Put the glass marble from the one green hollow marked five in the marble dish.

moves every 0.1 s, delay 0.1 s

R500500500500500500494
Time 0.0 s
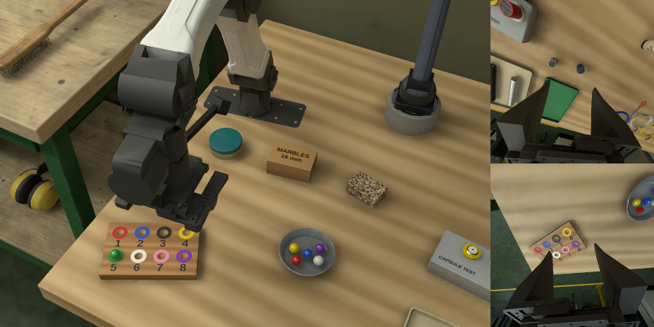C548 R477673389502600502595499469075 L617675342499600501595501469075

R491502496499500501500
R477506489497501503484
R461510482494503504500
R445514474491505506486
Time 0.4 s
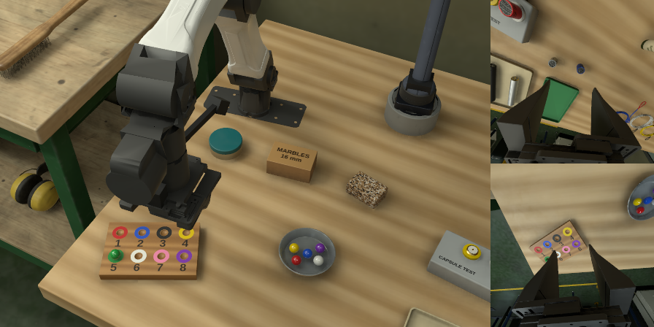C548 R474673388501600500595499468057 L617675342499600501595501469075

R435520470488508507500
R430524468487509508491
R436530472488509506500
R446536479490508504500
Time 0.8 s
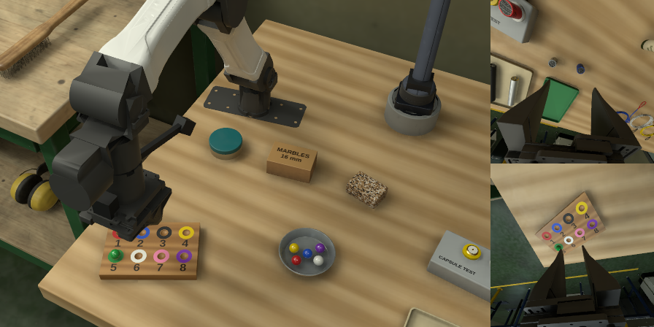C548 R457679382496600491591500459034 L617675342499600501595501469075

R461538486494505502500
R475535491496503500500
R488531495499501499500
R496526499501500498500
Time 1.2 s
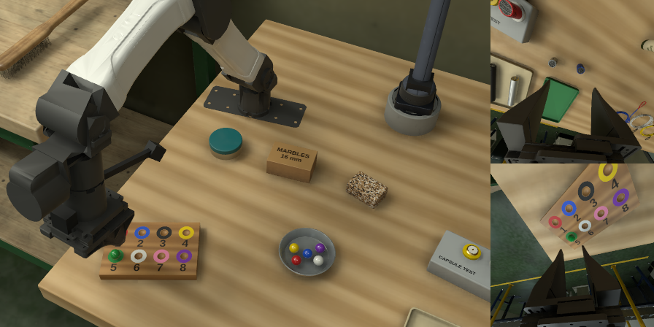C548 R446687379493599487588500453034 L617675342499600501595501469075

hold
R501514500501499498500
hold
hold
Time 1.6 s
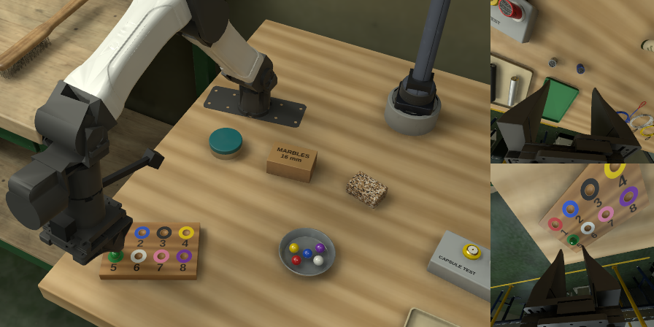C548 R446689379493599487588500453034 L617675342499600501595501469075

R502512500
R502517497499499498500
R502524495498499498500
R502528496
R502527497
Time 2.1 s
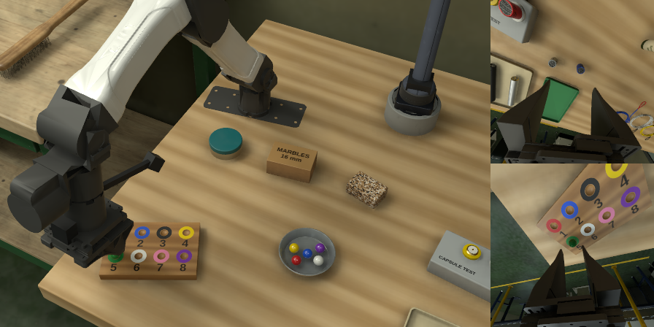C548 R446692379494599486588499453034 L617675342499600501595501469075

R502523498499499498500
R502519499500499498500
R502515500
R502513500
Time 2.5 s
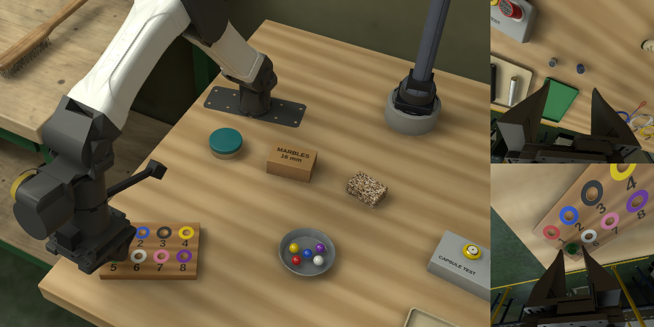C548 R447695379494599485588498453034 L617675342499600501595501469075

hold
hold
R502511501501499498478
hold
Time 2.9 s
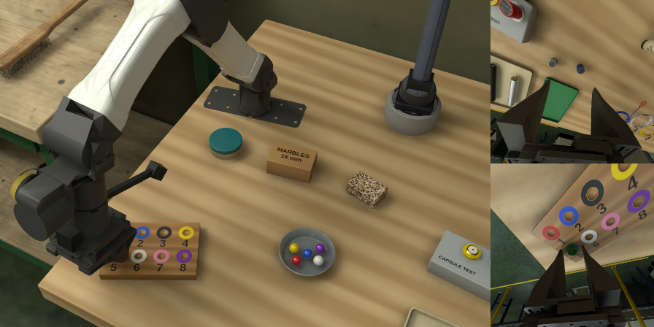C548 R447695379494599485588498453034 L617675342499600501595501469075

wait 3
R502511501501499498496
hold
hold
R505492499500500500500
R510475498499501501500
R521467501498501502500
R535462504
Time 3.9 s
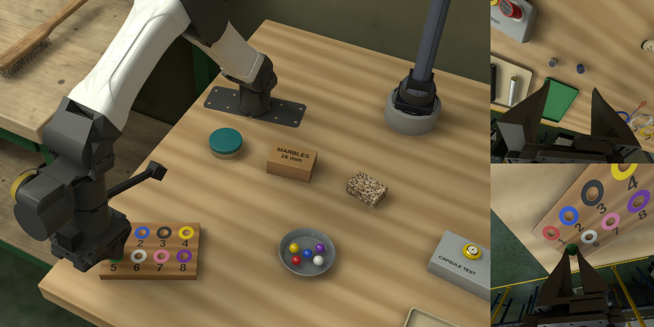C548 R448695379494599486588499453015 L617675342499600501595501469075

R550460502493500504500
R561465501491498505500
R569475502490497506500
R570482501489497506500
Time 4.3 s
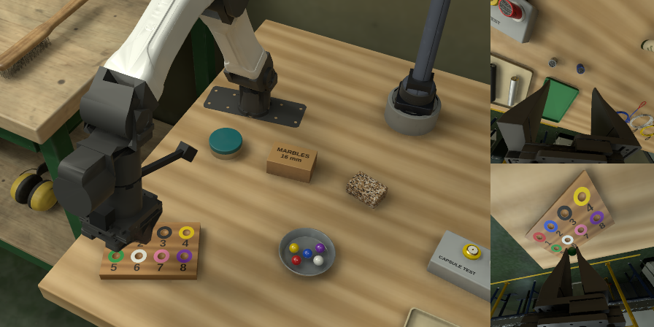C548 R465684380492598480590499457015 L617675342499600501595501469075

R570488501489497506500
R569490502489498506500
R570492502488498506500
R571495503488499505500
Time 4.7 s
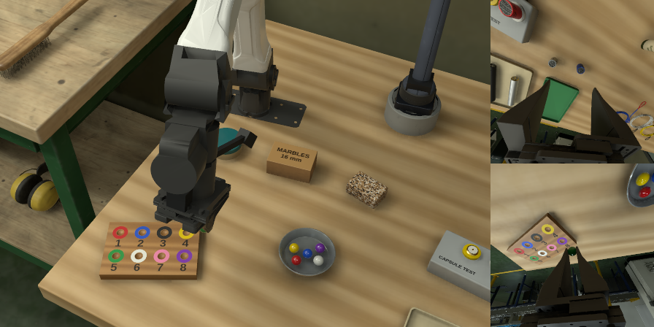C548 R488682382490595472594499466015 L617675342499600501595501469075

R571497504489499504500
R569501505490500504500
R564510504494500503500
R557518504497500503500
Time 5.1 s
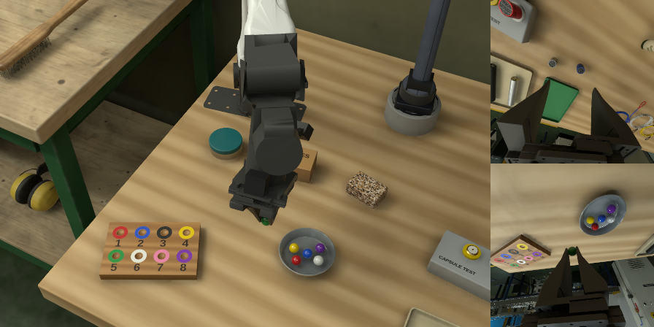C548 R511683385490593465596500473015 L617675342499600501595501469075

R541523502498501502500
R526526501499502502500
R511527502501502502500
R502523503502502502500
